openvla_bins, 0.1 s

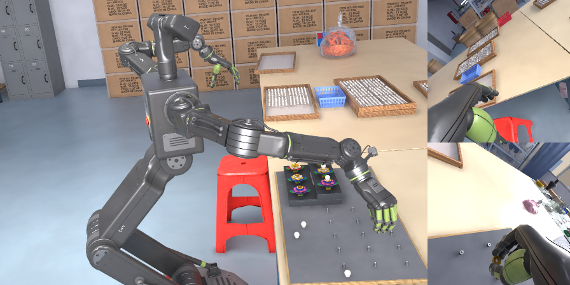R 460 226 1399, 9 94 34, 65 20 -73, 13, tips 15 32 124, 21 59 126, 4 61 125, -12 54 122, -28 56 109. L 50 -264 2283, 9 93 35, -97 16 -17, 96, tips 15 12 123, 21 -106 124, 4 -106 125, -13 -107 122, -28 -104 102. Base. Camera 815, -9 -93 -35

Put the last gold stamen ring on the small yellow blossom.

121 119 143 127 127 128 25 128 128 128 128 128 128 128 128 128 128 128 128 128 128 128 128 128 128 128 128 128 255 128 128 128 128 128 128 128 128 128 128 128 128 128 128 128 128 128 128
